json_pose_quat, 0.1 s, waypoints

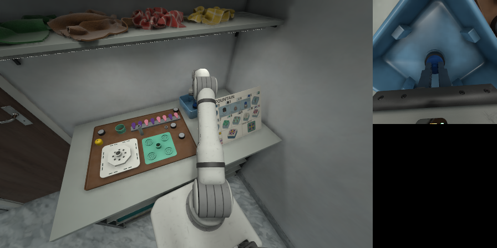R 714 -289 62, -3 3 -100, 57 82 0, 12. Base. Camera -3 117 706, 61 -28 -74, -41 -91 0
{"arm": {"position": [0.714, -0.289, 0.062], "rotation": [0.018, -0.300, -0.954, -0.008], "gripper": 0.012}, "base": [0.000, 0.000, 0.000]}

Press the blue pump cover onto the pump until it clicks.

{"arm": {"position": [0.711, -0.287, 0.064], "rotation": [0.025, -0.300, -0.954, -0.010], "gripper": 0.000}}
